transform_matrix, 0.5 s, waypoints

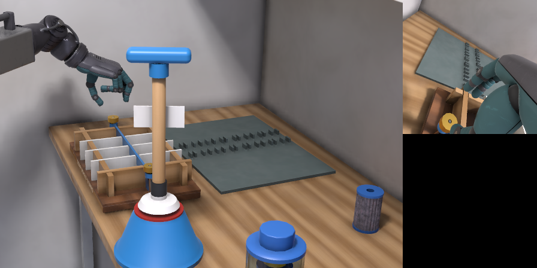R 641 464 139, 19 6 -98, 97 -16 18, 49, tips 15 15 122, 24 80 123, 7 80 123, -8 31 78, -18 32 70. Base. Camera 329 -1124 683, 30 88 -37, 95 -32 2
matrix: 0.145 0.970 0.193 0.641 0.986 -0.159 0.057 0.464 0.086 0.182 -0.980 0.139; gripper: 0.049; thumb: 0.015 0.015 0.122; index: 0.024 0.080 0.123; middle: 0.007 0.080 0.123; ring: -0.008 0.031 0.078; little: -0.018 0.032 0.070
base: 0.000 0.000 0.000

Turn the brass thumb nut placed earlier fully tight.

matrix: -0.165 0.908 0.385 0.638 0.980 0.105 0.172 0.462 0.115 0.406 -0.907 0.171; gripper: 0.050; index: 0.024 0.079 0.123; ring: -0.009 0.031 0.077; little: -0.017 0.032 0.070
